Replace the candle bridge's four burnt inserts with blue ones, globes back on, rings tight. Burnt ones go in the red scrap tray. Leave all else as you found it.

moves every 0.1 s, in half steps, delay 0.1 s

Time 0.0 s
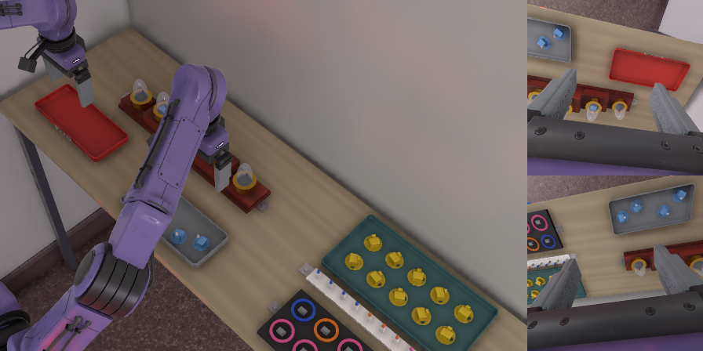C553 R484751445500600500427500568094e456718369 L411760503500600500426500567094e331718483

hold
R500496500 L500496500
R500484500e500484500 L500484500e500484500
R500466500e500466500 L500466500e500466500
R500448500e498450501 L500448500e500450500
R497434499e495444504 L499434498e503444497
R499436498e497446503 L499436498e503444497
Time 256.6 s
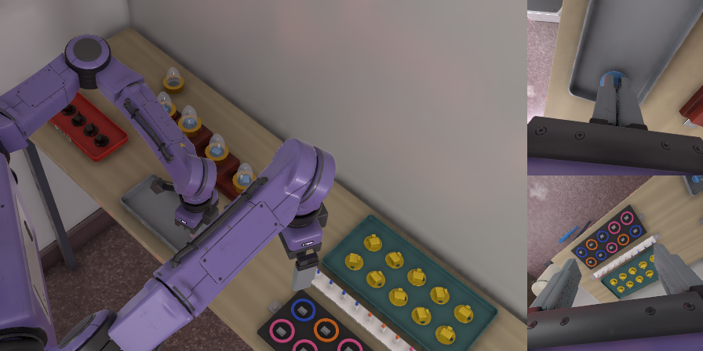C553 R521726384500600500465500594094e462693330 L479817452500600500551500586007e422744509

L469438565500478500500
L459444592500468500500
L451454611500460500500e397484552
L445462620501454502500e393496547
L444470622501450502500e389506542
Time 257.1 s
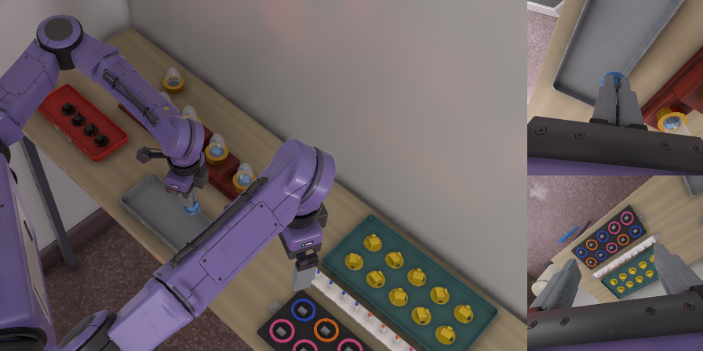C553 R521725384500600500465500594094e462693329 L472805468501600500533500594007e408738517

L445474624501450502500
L443478625501448502500
L443482625501450502500
L441486625501448502500
L444490627501450502500
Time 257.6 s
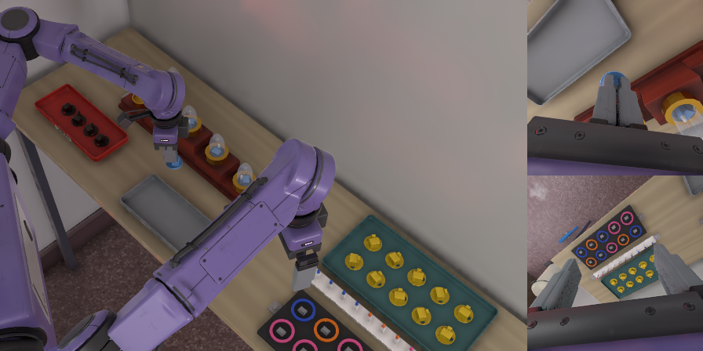C553 R521725384500600500465500594094e462693329 L460800494500600500497500600007e384740524

L444492627501448502500
L444494627501448502500
L442498627501448502500
L442502627501450502500
L442506627502450499500
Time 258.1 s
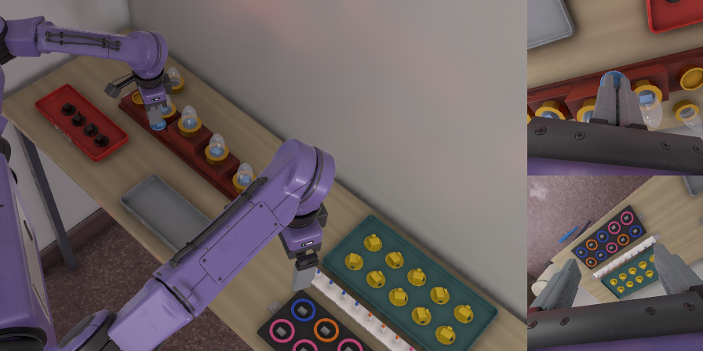C553 R521725384500600500465500594094e462693329 L449798520500600499460501592007e366746525

L444510627502450499500
L447516619503456501500
L452522607501466502500
L462534582501478502500
L475544557503486501500
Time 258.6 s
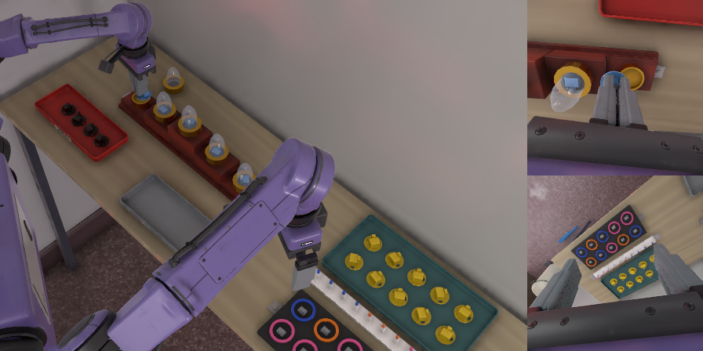C553 R521725384500600500465500594094e462693329 L438801545500600499434501575007e357751523

L485548530502492499500
L494544513502496499500
L497530503
hold
hold
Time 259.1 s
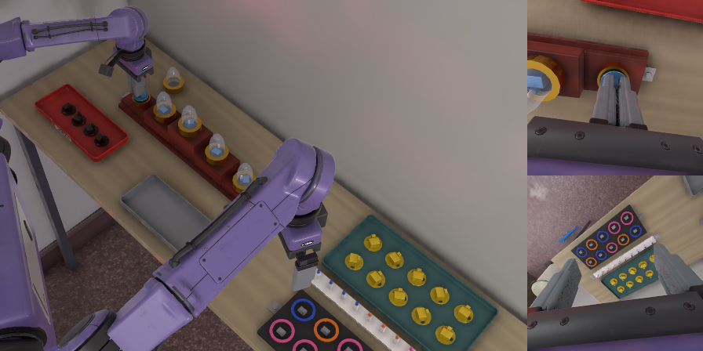C553 R521725384500600500465500594094e462693329 L435810551500600500430500572007e356752523

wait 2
L502502499
L502506499
L502508499
L500510500
hold
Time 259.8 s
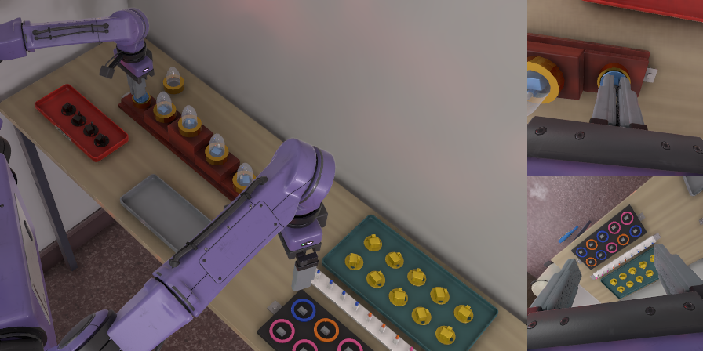C553 R521725384500600500465500594094e462693329 L436811551500600500430500572007e356752523

hold
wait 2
L500506500
L500510500
L500512500
L500506500500500500511
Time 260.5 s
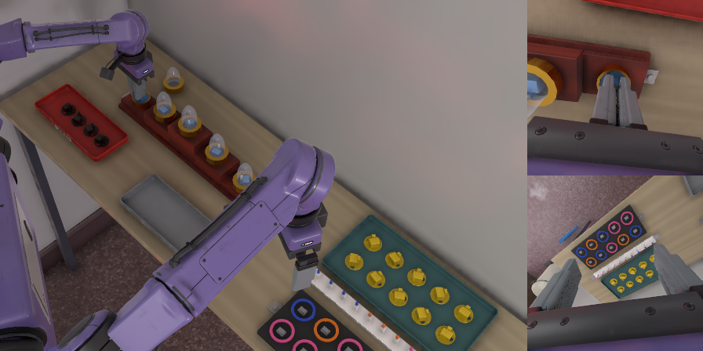C553 R521725384500600500465500594094e462693329 L435812551500600500430500572007e356752523

hold
hold
hold
L500496500
L499480498
L500458500500496500500
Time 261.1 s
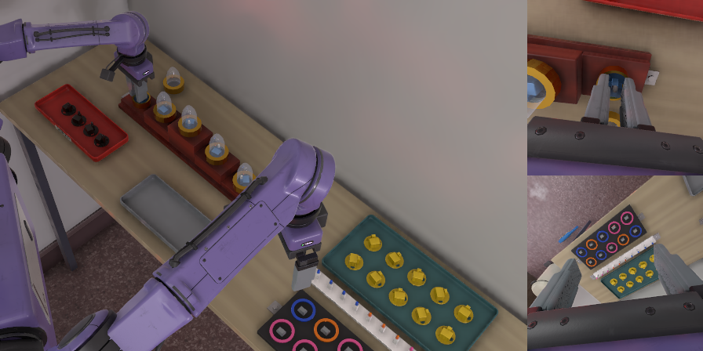C553 R521725384500600500465500594094e462693329 L435813551500600500430500572018e357752523

L506432506500474500500
L513418514500446500500
L528422533500418500500
L544440550500400500529
L562472570500386500500e585464514
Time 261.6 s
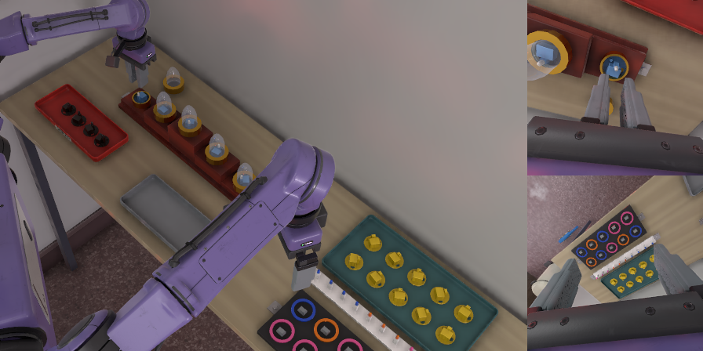C553 R521725384500600500465500594094e462693329 L437800553500600500415500552018e359750523

L570498582500376500500
L570526582500376500500
L565540575502384499500
L549548557502412499500
L532548540504442499500
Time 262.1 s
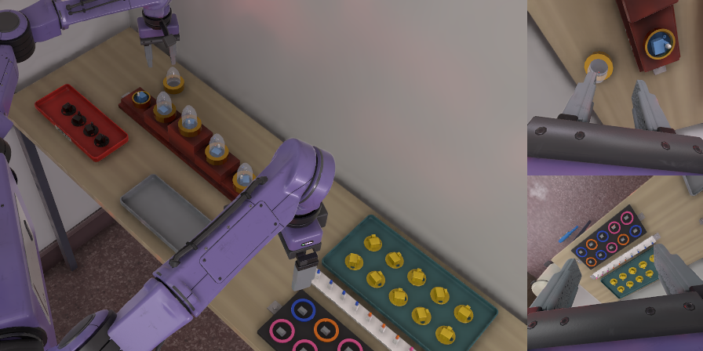C553 R521725385500600500465500594094e462693329 L451799569499600499405499469047e380743525

L516536522
hold
L501508504502498499500
L500502500
hold
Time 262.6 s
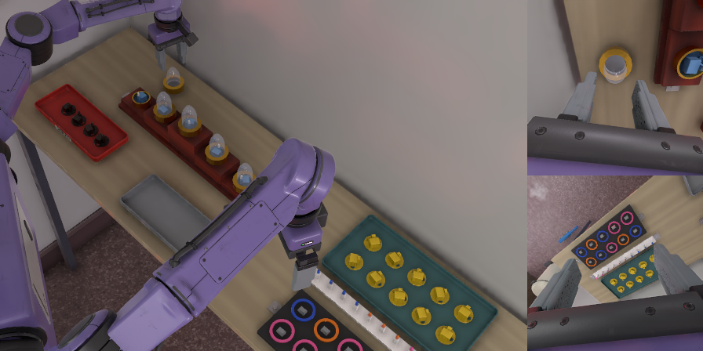C553 R521725385500600500465500594094e462693329 L455806574500600500416500446047e388743524

hold
L500524500
L500550500
L500568500
L500566500
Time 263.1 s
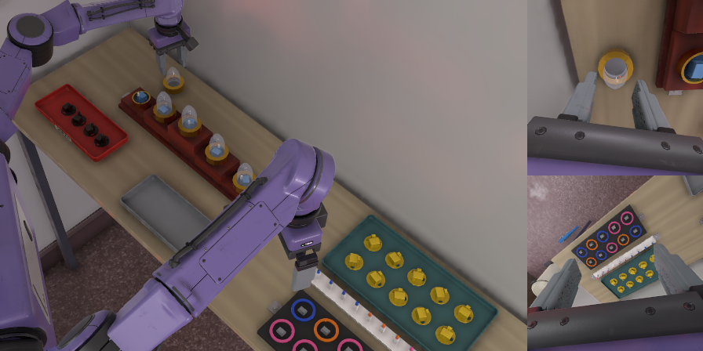C553 R521725384500600500465500594094e462693329 L455811574499600500416500445047e389744524

L500554500
L497540499
L497524499
L500510500499500498500e501510502
L500502500e499510503
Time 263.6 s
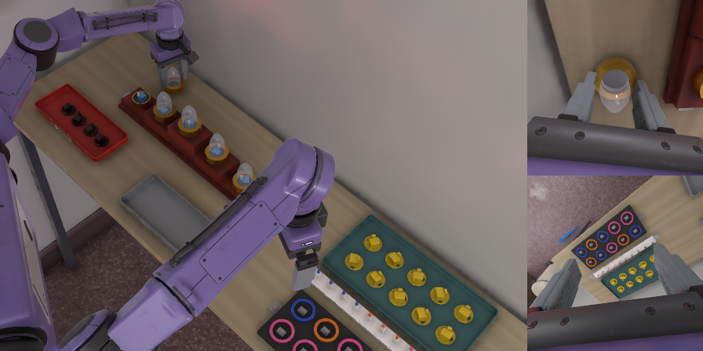C553 R521725384500600500465500594094e462693329 L455821574500600500416500446047e390747524

L500500500500500500496
hold
L500500500500500500496
L500500500500500500496
L500500500500500500496
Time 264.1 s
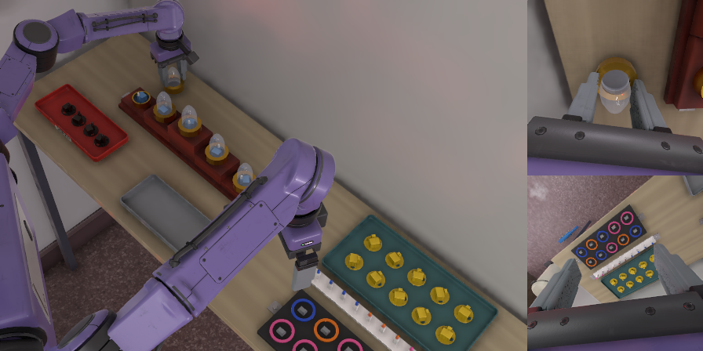C553 R521725384500600500465500594094e462693329 L455821574500600500416500446039e390748524

L499500498500500500496
L499498498500500500496
L500498500500500500496
hold
L500500500500500500496
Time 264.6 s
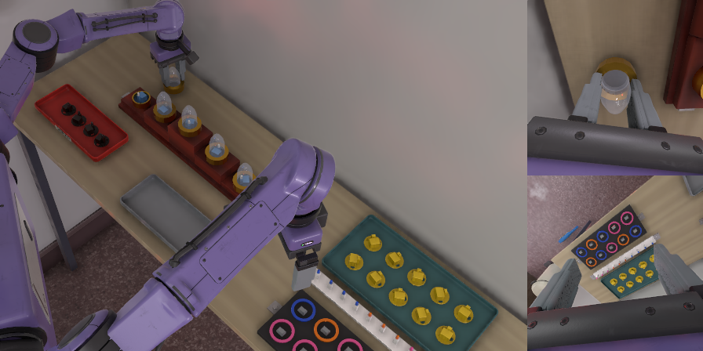C553 R521725384500600500465500594094e462693329 L455821574500600500416500446034e390748524

hold
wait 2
L500480500
L499458498
L493434492
L485418482
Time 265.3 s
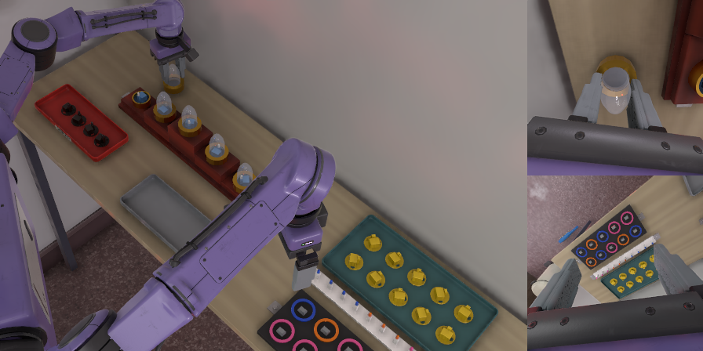C553 R521725385500600500465500594094e462693329 L455817574500600500416500446034e389747524

L475404468
L464394457
L455394448
L450400441
L448416439
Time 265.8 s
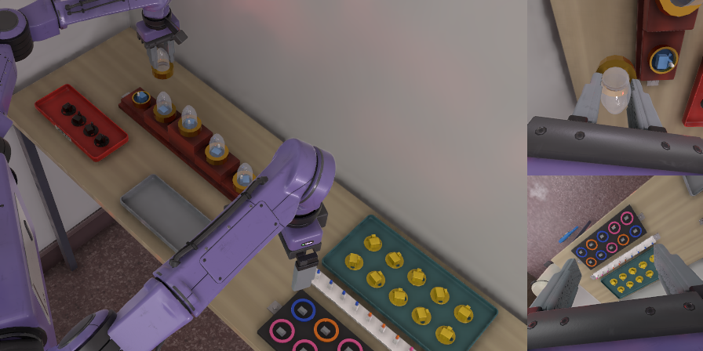C553 R521725384500600500465500594094e462693329 L449796566500600501416501446034e377742525

L450436439
L454470444
L460502450
L469542464
L478570474
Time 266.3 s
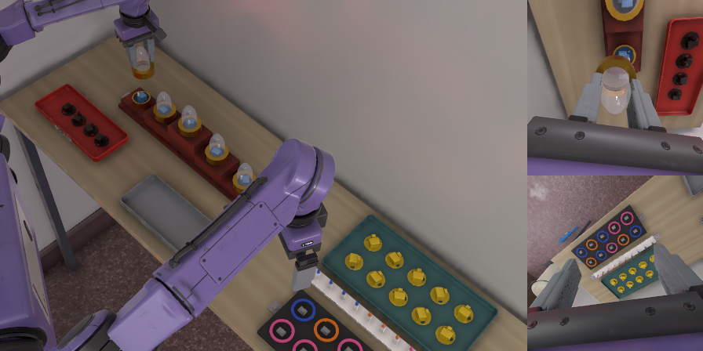C553 R521725384500600500465500594094e462693329 L439788554500600501416500446034e363746524

L487584486
L494582494
L499566498
L500548500
L500528500
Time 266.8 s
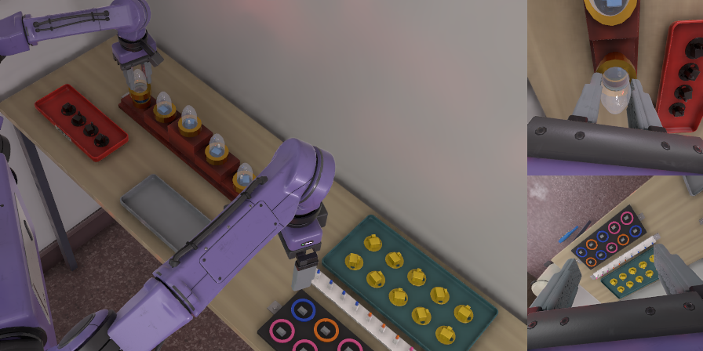C553 R521725385500600500465500594094e462693329 L437804552499600500416499446034e358750523

hold
hold
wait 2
L499504498
L499508498
L499512498
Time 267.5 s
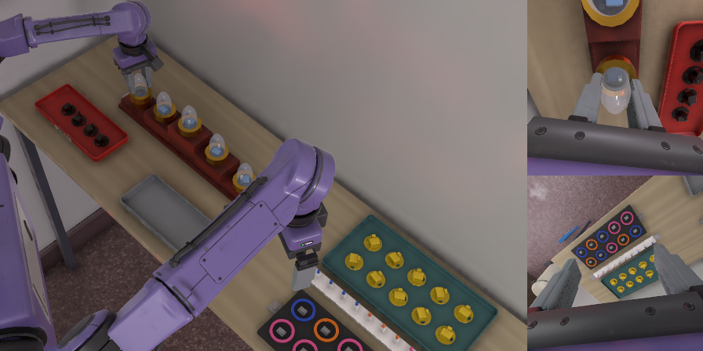C553 R521725384500600500465500594094e462693329 L437806552500600500416500446034e358751523

L500514500
L502514499
L502514499
hold
L500504500
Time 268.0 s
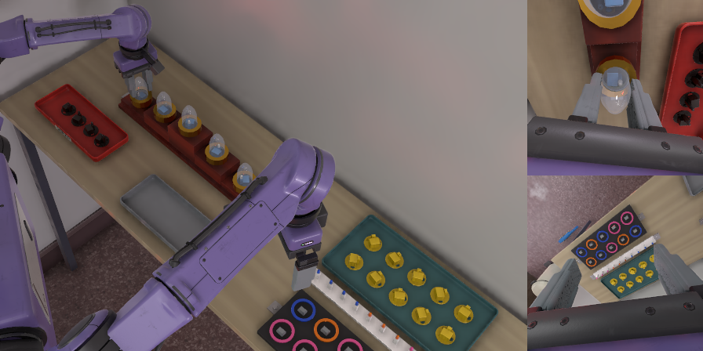C553 R521725385500600500465500594094e462693329 L437809552500600500416500446034e358751523

hold
hold
L500504500500500500490
L500508500
hold
L500504500500500500528
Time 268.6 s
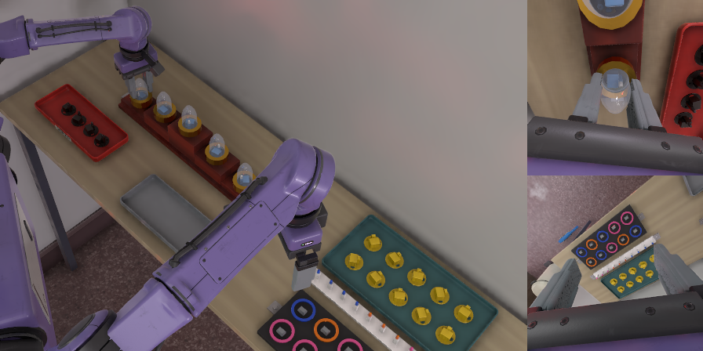C553 R521725384500600500465500594094e462693329 L437810552500600500416500446034e358751523

hold
hold
hold
L498502501
L498512501
L499524498
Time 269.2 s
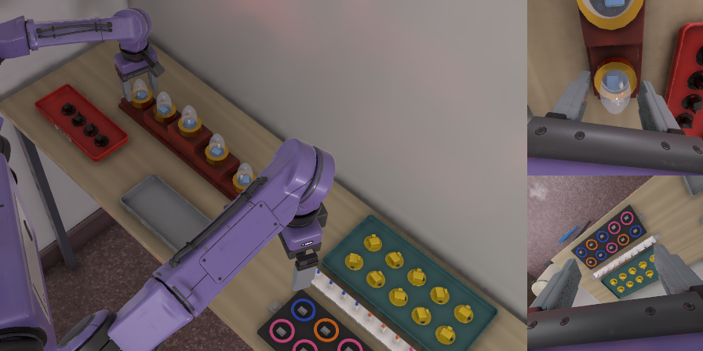C553 R521725384500600500465500594094e462693329 L437811552500600500416500446062e358751523

L499528498
L500524500
L500514500
hold
hold
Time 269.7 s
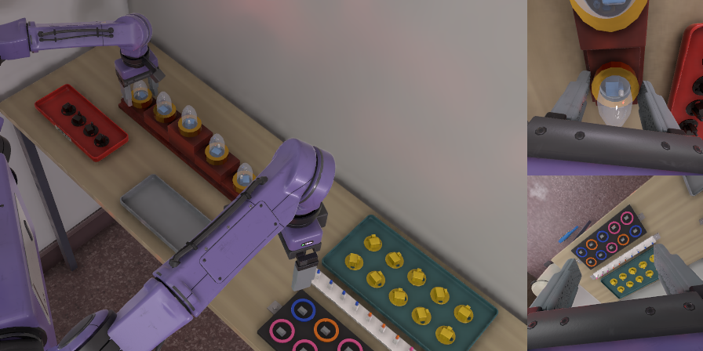C553 R521725384500600500465500594094e462693329 L437816552500600500416500446062e359751523

L500500500500500500460
L500500500500500500460
L500500500500500500460
L500500500500500500490
L500500500500504500490
L500502500500530500490
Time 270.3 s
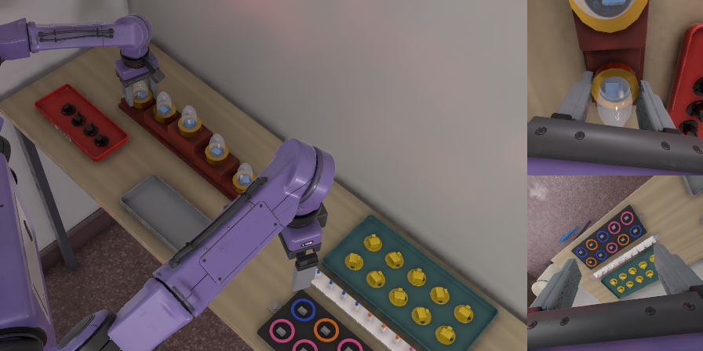C553 R521725384500600500465500594094e462693329 L437816552500600500416500446055e359751523

L500502500500562500500
L500502500500596500500
L500502500500620500500
L500502500500634500500
L500502500500640500500
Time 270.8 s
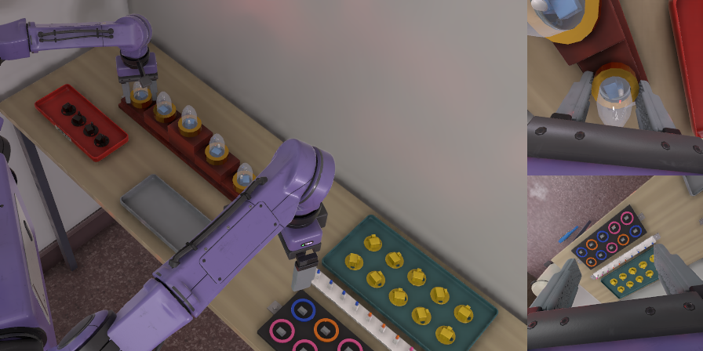C553 R521725384500600500465500594094e462693329 L437816552500600500401500490055e359751523

L500502500500640500500
L500502500500640500500
L500502500500642500500
L500502500501642502500
L500502500501642502500
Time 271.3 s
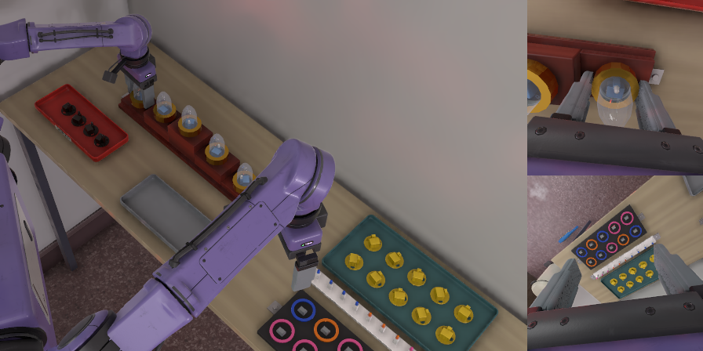C553 R521725384500600500465500594094e462693329 L437816552500600500440500580055e358751523

L500502500501640502500
L500502500501640502500
L500502500501640502500
L500502500501642502500
L500502500500642500500
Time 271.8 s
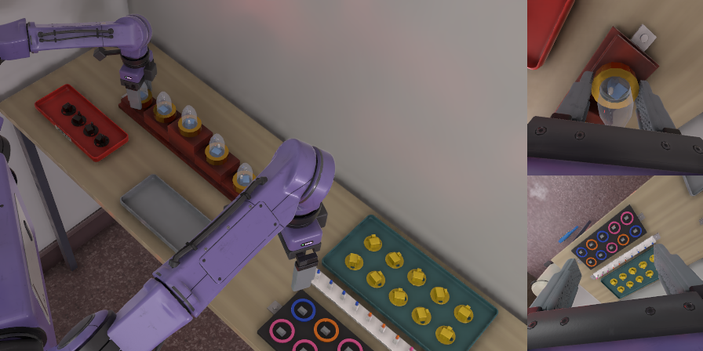C553 R521725384500600500465500594094e462693329 L437816552500600500538500592055e359751523

L500502500500642500500
L500502500500642500500
L500502500500642500500
L500502500500640500500
L500502500500640500500
